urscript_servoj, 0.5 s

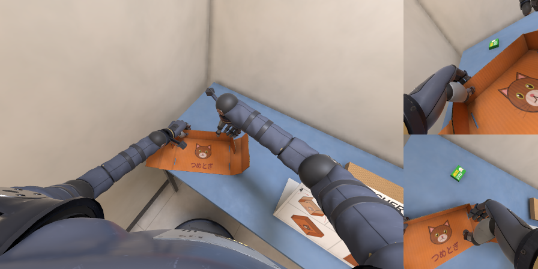R joints 49 6 -66 75 30 -94 101, 535 11 147, -24 27 -93, 69 -63 -36, 36, tips 16 25 123, 21 74 125, 4 77 125, -12 80 122, -27 82 109. L joints 12 30 -36 80 16 -22 29, 562 189 41, 25 -19 -95, -94 17 -29, 0, tips 17 -49 121, 20 -64 124, 3 -56 125, -12 -54 120, -28 -60 109. Torso joints 853. Base. Head 12 57. Camera 118 15 771, 53 11 -84, 21 -98 0
servoj([0.8540, 0.1121, -1.1577, 1.3063, 0.5275, -1.6449, 1.7572]) # right
rq_move(161) # right
set_thumb([0.016, 0.025, 0.123]) # right
set_index([0.021, 0.074, 0.125]) # right
set_middle([0.004, 0.077, 0.125]) # right
set_ring([-0.012, 0.080, 0.122]) # right
set_little([-0.027, 0.082, 0.109]) # right
servoj([0.2131, 0.5169, -0.6317, 1.3978, 0.2844, -0.3803, 0.5028]) # left
rq_move(255) # left
set_thumb([0.017, -0.049, 0.121]) # left
set_index([0.020, -0.064, 0.124]) # left
set_middle([0.003, -0.056, 0.125]) # left
set_ring([-0.012, -0.054, 0.120]) # left
set_little([-0.028, -0.060, 0.109]) # left
set_torso([0.853])
set_base([0.000, 0.000, 0.0000])
set_head([0.2094, 1.0002])

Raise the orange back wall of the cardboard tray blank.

servoj([0.8913, 0.1595, -1.2536, 1.3034, 0.4481, -1.4440, 1.5214]) # right
rq_move(99) # right
set_thumb([0.015, 0.010, 0.124]) # right
set_index([0.021, 0.083, 0.126]) # right
set_middle([0.004, 0.083, 0.125]) # right
set_ring([-0.012, 0.084, 0.122]) # right
set_little([-0.027, 0.086, 0.109]) # right
servoj([0.2090, 0.5178, -0.6255, 1.4100, 0.2781, -0.3878, 0.5042]) # left
rq_move(250) # left
set_thumb([0.017, -0.045, 0.121]) # left
set_index([0.020, -0.067, 0.124]) # left
set_middle([0.002, -0.059, 0.125]) # left
set_ring([-0.012, -0.058, 0.120]) # left
set_little([-0.028, -0.063, 0.109]) # left
set_base([0.000, 0.000, 0.0003])
